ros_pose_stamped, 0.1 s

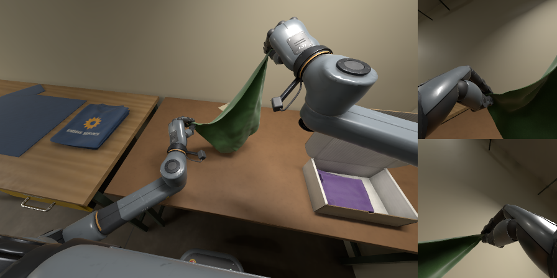R 594 -86 476, 88 7 -47, 37 52 77, 0, tips 16 41 124, 24 52 126, 6 49 126, -13 47 121. L 554 146 216, 87 -24 -44, -49 -56 -66, 0, tips 16 -37 124, 24 -52 125, 6 -50 126, -13 -48 121. Base. Head 9 49. Camera 128 12 625, 65 10 -75, 15 -99 0
right_pose: {position: {x: 0.5943, y: -0.0857, z: 0.4759}, orientation: {x: 0.406, y: 0.755, z: 0.277, w: 0.435}}
right_gripper: {position: 0.0000}
right_thumb: {thumb_x: 0.0157, thumb_y: 0.0412, thumb_z: 0.1242}
right_index: {index_x: 0.0239, index_y: 0.0525, index_z: 0.1255}
right_middle: {middle_x: 0.0056, middle_y: 0.0493, middle_z: 0.1258}
right_ring: {ring_x: -0.0126, ring_y: 0.0474, ring_z: 0.1207}
left_pose: {position: {x: 0.5537, y: 0.1460, z: 0.2165}, orientation: {x: -0.722, y: 0.444, z: -0.510, w: 0.147}}
left_gripper: {position: 0.0000}
left_thumb: {thumb_x: 0.0164, thumb_y: -0.0374, thumb_z: 0.1241}
left_index: {index_x: 0.0239, index_y: -0.0523, index_z: 0.1254}
left_middle: {middle_x: 0.0056, middle_y: -0.0499, middle_z: 0.1257}
left_ring: {ring_x: -0.0126, ring_y: -0.0477, ring_z: 0.1210}
base: {forward: 0.0000, left: 0.0000, turn_left: 0.000}
head: {pan: 0.151, tilt: 0.852}

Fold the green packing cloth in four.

right_pose: {position: {x: 0.5972, y: -0.0935, z: 0.4564}, orientation: {x: 0.447, y: 0.744, z: 0.289, w: 0.405}}
right_thumb: {thumb_x: 0.0197, thumb_y: 0.0629, thumb_z: 0.1159}
right_index: {index_x: 0.0229, index_y: 0.0394, index_z: 0.1205}
right_middle: {middle_x: 0.0056, middle_y: 0.0416, middle_z: 0.1212}
right_ring: {ring_x: -0.0124, ring_y: 0.0474, ring_z: 0.1207}
left_pose: {position: {x: 0.5609, y: 0.1675, z: 0.2260}, orientation: {x: -0.701, y: 0.506, z: -0.473, w: 0.171}}
left_gripper: {position: 0.0002}
left_thumb: {thumb_x: 0.0190, thumb_y: -0.0578, thumb_z: 0.1164}
left_index: {index_x: 0.0229, index_y: -0.0377, index_z: 0.1193}
left_middle: {middle_x: 0.0056, middle_y: -0.0427, middle_z: 0.1217}
left_ring: {ring_x: -0.0131, ring_y: -0.0484, ring_z: 0.1210}
